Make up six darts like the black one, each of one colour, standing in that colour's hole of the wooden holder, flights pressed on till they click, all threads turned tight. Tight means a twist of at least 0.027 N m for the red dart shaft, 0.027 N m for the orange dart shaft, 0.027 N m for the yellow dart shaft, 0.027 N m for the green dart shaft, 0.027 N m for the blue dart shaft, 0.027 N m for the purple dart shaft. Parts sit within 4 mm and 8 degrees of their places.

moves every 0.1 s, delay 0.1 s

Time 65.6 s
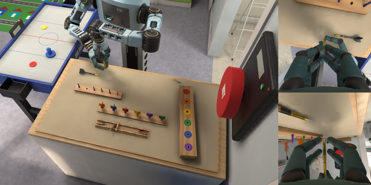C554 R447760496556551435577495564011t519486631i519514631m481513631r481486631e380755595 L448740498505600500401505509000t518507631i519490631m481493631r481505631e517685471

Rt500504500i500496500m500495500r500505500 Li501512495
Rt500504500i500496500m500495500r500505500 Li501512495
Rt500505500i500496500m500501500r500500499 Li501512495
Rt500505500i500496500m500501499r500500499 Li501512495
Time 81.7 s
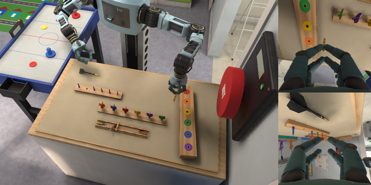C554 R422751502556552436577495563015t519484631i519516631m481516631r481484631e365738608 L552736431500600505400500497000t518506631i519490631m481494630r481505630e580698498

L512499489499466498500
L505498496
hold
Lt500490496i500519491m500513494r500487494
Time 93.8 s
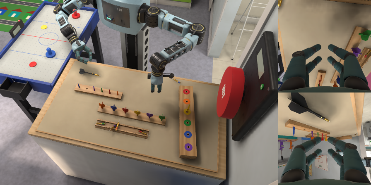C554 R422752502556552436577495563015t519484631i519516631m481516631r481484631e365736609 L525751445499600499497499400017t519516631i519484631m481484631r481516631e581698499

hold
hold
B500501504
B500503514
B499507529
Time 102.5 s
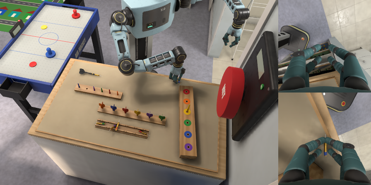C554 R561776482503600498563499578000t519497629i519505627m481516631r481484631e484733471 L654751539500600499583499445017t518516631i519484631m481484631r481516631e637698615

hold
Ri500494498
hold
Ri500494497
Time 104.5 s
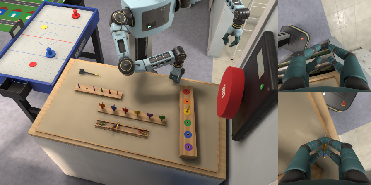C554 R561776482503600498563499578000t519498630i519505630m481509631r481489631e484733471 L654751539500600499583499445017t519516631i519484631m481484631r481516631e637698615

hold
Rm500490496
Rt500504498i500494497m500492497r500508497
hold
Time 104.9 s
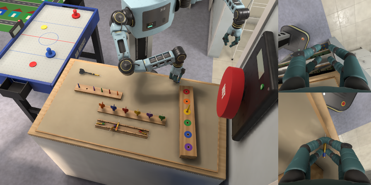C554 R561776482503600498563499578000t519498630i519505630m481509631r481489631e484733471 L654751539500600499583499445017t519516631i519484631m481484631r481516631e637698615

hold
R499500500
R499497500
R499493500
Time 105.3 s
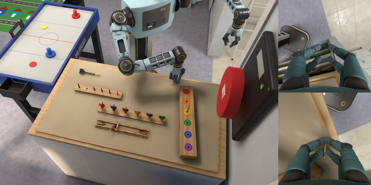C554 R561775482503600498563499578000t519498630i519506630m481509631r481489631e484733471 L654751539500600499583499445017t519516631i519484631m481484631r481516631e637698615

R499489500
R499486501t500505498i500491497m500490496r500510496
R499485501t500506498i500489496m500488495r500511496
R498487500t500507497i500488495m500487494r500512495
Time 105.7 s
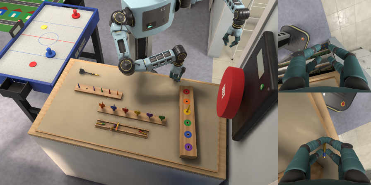C554 R561772482503600498563499578000t519497630i519507631m481509631r481489631e485732470 L654751539500600499583499445017t518516631i519484631m481484631r481516631e637698615

R498491500t500508496i500486493m500486493r500513494
R499495500t500510495i500485492m500485493r500515493
Ri500484492m500484492r500516493
Rt500511494i500483491m500483491r500517492
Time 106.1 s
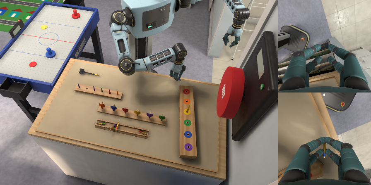C554 R561769482503600498563499578000t519496631i519507631m481509631r481489631e485731470 L654751539500600499583499445017t519516631i519484631m481484631r481516631e637698615

Rt500512494i500482490m500482491r500518491
Ri500481490m500481490r500519491
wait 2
R493495494499496500500t500511494i500483491m500483491r500517492
R486489486499491501500t500510495i500484492m500484492r500515493e488486490
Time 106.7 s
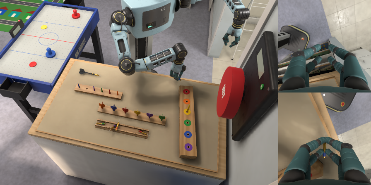C554 R561769482503600498563499578000t519497631i519507631m481508631r481490631e485731470 L654751539500600499583499445017t518516631i519484631m481484631r481516631e637698615

R475481472498483501500i500485492e475474483
R465476460498475502500t500509496i500485493m500485493r500514494
R457473450498468502500i500486493m500486493
R452474444497464503500r500513494
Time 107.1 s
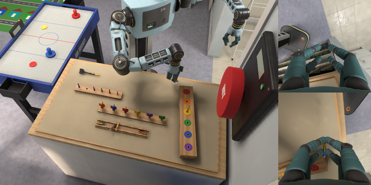C554 R552763472502600497544502590000t519496631i519507631m481509631r481490631e478724465 L654751539500600499583499445017t519516631i519484631m481484631r481516631e637698615

R449477440497462503500t500509496m500486494
R449480438497461503500
R449485436497460504500t500508496m500487494
R449489436497459504500i500487494
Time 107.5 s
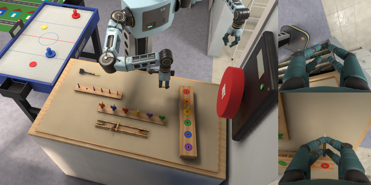C554 R535755451501600495501505600000t519496631i519507631m481509631r481490631e462716463 L654751539500600499583499445017t519516631i519484631m481484631r481516631e637698615

R449494435497459505500
R450497436497459505500
R451502436496459505500
R452506437496459505500
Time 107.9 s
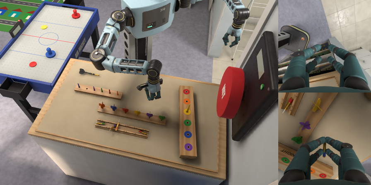C554 R518753429500600493454506589000t519496631i519507631m481509631r481490631e450711464 L654751539500600499583499445017t519516631i519484631m481484631r481516631e637698615

R453511438497460505500
R454515439497460506500
R456520441497461506500
R459525445497463506500
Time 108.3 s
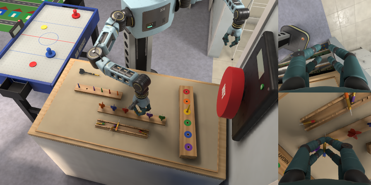C554 R502757408498599490418505557000t519496631i519507631m481509631r481490631e447709465 L654751539500600499583499445017t519516631i519484631m481484631r481516631e637698615

R465527454497468505500
R472528464497475505500
R482523477498484503500
R490517488498491502500
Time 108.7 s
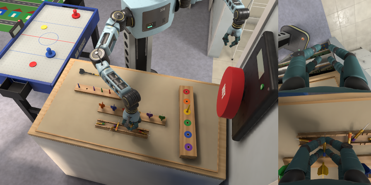C554 R490766392497599487403500525000t519496631i519507631m481509631r481490631e450710464 L654751539500600499583499445017t519516631i519484631m481484631r481516631e637698615

hold
hold
hold
hold
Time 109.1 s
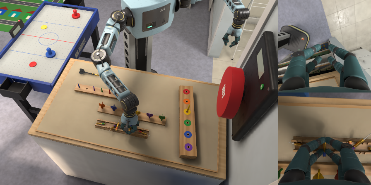C554 R489769390497599486402500520000t519496631i519507631m481509631r481490631e451711464 L654751539500600499583499445017t519516631i519484631m481484631r481516631e637698615

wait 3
R500499501
hold
hold
R500501501
R500502501
R500503501
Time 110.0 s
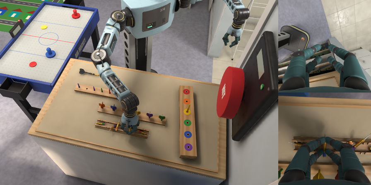C554 R489769390497599486402500520000t519496631i519507631m481509631r481490631e451711464 L654751539500600499583499445017t519516631i519484631m481484631r481516631e637698615

R500504501
R500504501501500500500
R500503501
hold
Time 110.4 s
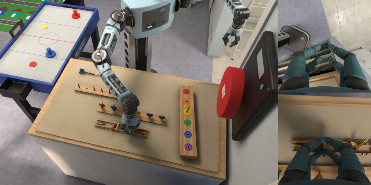C554 R489771390497599486402499520000t519496631i519507631m481509631r481490631e452712464 L654751539500600499583499445017t519516631i519484631m481484631r481516631e637698615

R500500501
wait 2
Rt500506497i500489495m500489495r500511495
Rt500499498i500497497m500496497r500504497
Rt500490500i500506500m500505500r500497500
Rt500488500i500509500m500508500r500494500
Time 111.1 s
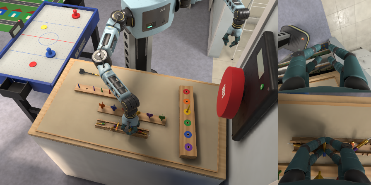C554 R490771390497599487402499520000t519495630i519508630m481509631r481489631e453712464 L654751539500600499583499445017t519516631i519484631m481484631r481516631e637698615

Rt500490501m500508501r500494501
Rm500505500
Rm500502500
Rr500498500
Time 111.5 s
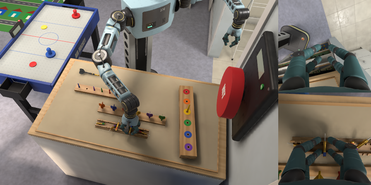C554 R490771390497599487402499520016t519484631i519516631m481517631r481484631e453712464 L654751539500600499583499445017t519516631i519484631m481484631r481516631e637698615

hold
hold
R500494501
R500488501499500500500
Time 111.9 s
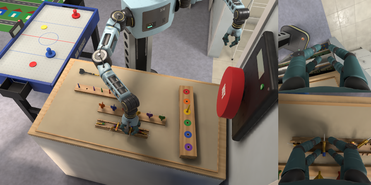C554 R490771390497599487402499520017t519483631i519516631m481517631r481483631e453712464 L654751539500600499583499445017t519516631i519484631m481484631r481516631e637698615

R499486501497500501500
R499488501493500502500r500501500
R499489502486501503500
R500489504479502504500
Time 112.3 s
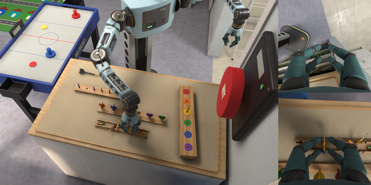C554 R490767390495598482402499520017t519483631i519516631m481517631r481483631e451711464 L654751539500600499583499445017t519516631i519484631m481484631r481516631e637698615

R500488505473502505500
R501488506471502505500
R501491506476501504500
R501494504482501503500
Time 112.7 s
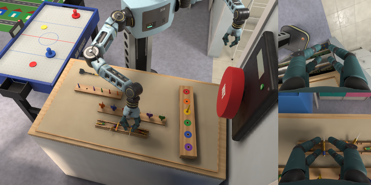C554 R489763391488587453403499523017t519483631i519516631m481517631r481483631e441710468 L654751539500600499583499445017t519516631i519484631m481484631r481516631e637698615

R500497502490500501500
hold
R499499501
hold
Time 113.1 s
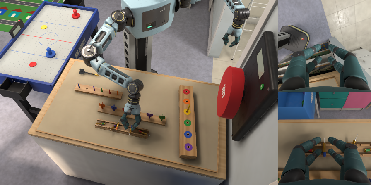C554 R490762391487581443403500523017t519483631i519516631m481517631r481483631e437710470 L654751539500600499583499445017t519516631i519484631m481484631r481516631e637698615

hold
R500503500
R500508499
R499515498
R499518498
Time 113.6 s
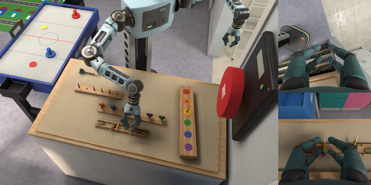C554 R490763391487581443403500523017t519483631i519516631m481517631r481483631e437710470 L654751539500600499583499445017t519516631i519484631m481484631r481516631e637698615

R499518498
R499514499499501501500
hold
R499503501
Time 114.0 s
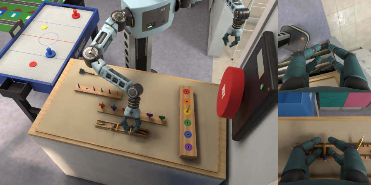C554 R490769390486581443403500523017t519483631i519516631m481517631r481483631e439712470 L654751539500600499583499445017t519516631i519484631m481484631r481516631e637698615

R499501501500500500500
hold
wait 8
Rt500505500i500496500m500495500r500505500
hold
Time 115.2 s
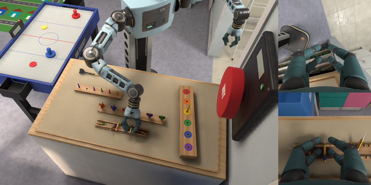C554 R490770390486581443403500524017t519483631i519516631m481517631r481483631e439713470 L654751539500600499583499445017t518516631i519484631m481484631r481516631e637698615

Rt500505500i500496500m500495500r500505500
Rt500505500i500495500m500495500r500505500
Rt500505500m500495500r500505500
Rt500505500i500495500m500497500r500501500
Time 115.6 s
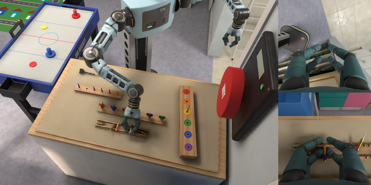C554 R490770390486581443403500524007t519489631i519512631m481512631r481488631e439713470 L654751539500600499583499445017t519516631i519484631m481484631r481516631e637698615

Rt500505500i500495500m500500499
Ri500495500m500500499r500500499
Rt500501499i500498499m500496498r500504498
Rt500503498i500496498m500492498r500507498
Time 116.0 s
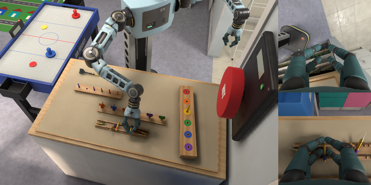C554 R490770390486581443403500524000t519494632i519508631m481512631r481488632e439713470 L654751539500600499583499445017t519516631i519484631m481484631r481516631e637698615

R500500501r500507498
Ri500496498r500507498
hold
hold
